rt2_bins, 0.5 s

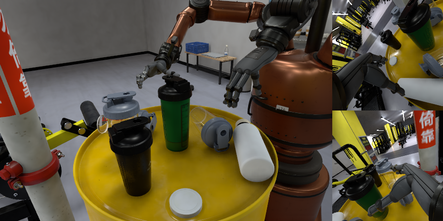R 640 -87 1053, 12 94 -31, 99 -13 2, 81, tips 13 -24 95, 18 100 99, 3 103 97, -11 103 94. L 552 180 1058, 0 0 -100, -100 0 0, 81, tips 13 10 103, 18 -89 104, 3 -89 105, -11 -90 102. Camera 924 511 1251, -40 -81 -43, -88 47 -6

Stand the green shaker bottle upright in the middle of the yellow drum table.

0 124 98 155 128 128 128 0 128 129 129 128 128 128 128 128 128 128 128 128 128 128 128 128 128 128 0 128 128 128 128 128 128 128 128 128 128 128 128
